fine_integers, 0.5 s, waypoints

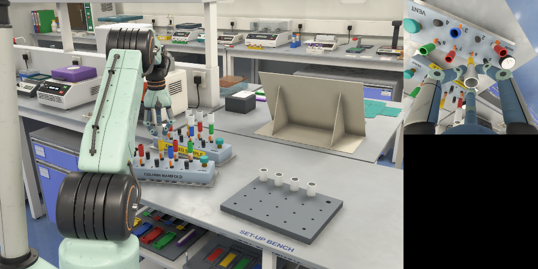R 513 349 159, 0 1 -100, -24 97 1, 18, tips 0 -16 146, 15 9 146, -15 9 146. Base. Camera -403 -520 635, 74 56 -37, 59 -81 -4
51317,34929,15933,-3781,31154,137,1820,0,-1622,14569,1536,874,14619,-1510,867,14624,0,0,0

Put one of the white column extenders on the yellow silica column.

51326,34931,15262,-3783,31156,136,325,0,280,13566,-1086,-577,12887,1166,-574,12825,0,-2,0
